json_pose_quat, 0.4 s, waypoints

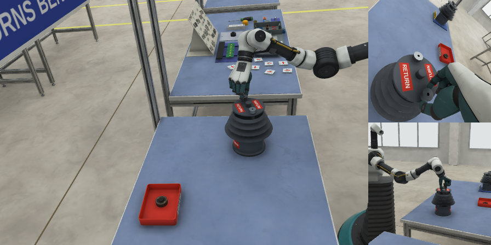R 589 -440 224, 0 0 -100, 75 66 0, 16, tips 16 25 124, 15 69 125, 6 43 74, -10 40 66, -22 39 59. Base. Camera 1152 620 923, -22 -80 -56, -93 34 -12
{"arm": {"position": [0.589, -0.440, 0.224], "rotation": [0.001, -0.413, -0.911, -0.001], "gripper": 0.016, "thumb": [0.016, 0.025, 0.124], "index": [0.015, 0.069, 0.125], "middle": [0.006, 0.043, 0.074], "ring": [-0.010, 0.040, 0.066], "little": [-0.022, 0.039, 0.059]}, "base": [0.000, 0.000, 0.000]}

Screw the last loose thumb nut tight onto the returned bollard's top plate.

{"arm": {"gripper": 0.000, "thumb": [0.016, 0.036, 0.122], "index": [0.017, 0.057, 0.123], "middle": [0.006, 0.043, 0.072], "ring": [-0.010, 0.040, 0.064], "little": [-0.021, 0.039, 0.057]}}
